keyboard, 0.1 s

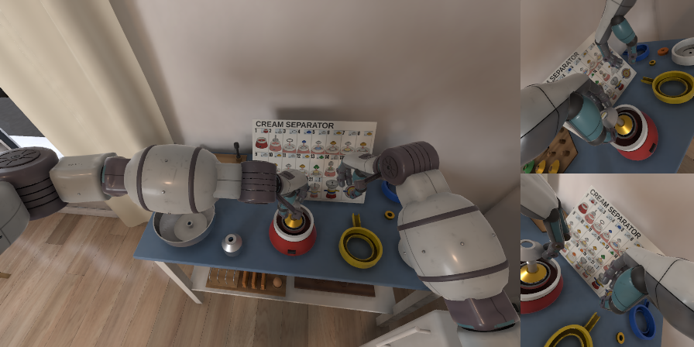R 237 624 460, 0 100 -1, -24 1 97, 26, tips 21 35 153, 34 82 154, 9 81 154. L 56 628 409, 1 100 2, -58 2 -82, 49, tips 21 -22 153, 34 -91 154, 9 -93 154. Base. Camera 810, -4 76 65, 100 6 0

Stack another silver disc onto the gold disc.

L> d3 f2 x15
